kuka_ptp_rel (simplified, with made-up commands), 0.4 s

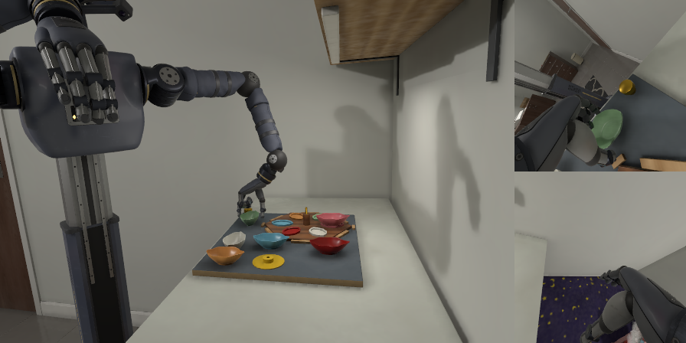R joints 86 32 -64 106 -124 100 -117, 578 -96 1257, 0 -1 -100, 100 -1 0, 96, tips 15 -12 123, 21 106 124, 4 106 125, -13 107 122, -28 104 102. L joints 28 95 -89 99 118 -59 -171, 155 483 877, 11 -17 -98, 86 51 0, 49, tips 15 -3 124, 15 -90 125, 6 -43 74, -10 -40 66, -21 -40 59. Torso joints 839. Base. Camera 1072 -217 1250, -76 62 -19, 64 77 -6

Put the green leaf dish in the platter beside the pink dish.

R: PTP_REL {A1 -0.41, A2 0.46, A3 -0.01, A4 0.12, A5 -0.12, A6 -0.46, A7 -0.18}
L: PTP_REL {A1 0.35, A2 -2.09, A3 -1.56, A4 -1.95, A5 -0.20, A6 0.99, A7 -0.63}
L: GRIP(37.4)
L: SET_thumb({thumb_x 0.1, thumb_y -7.4, thumb_z 0.1})
L: SET_index({index_x 0.1, index_y 8.9, index_z 0.0})
SET_torso({t1 2.4})
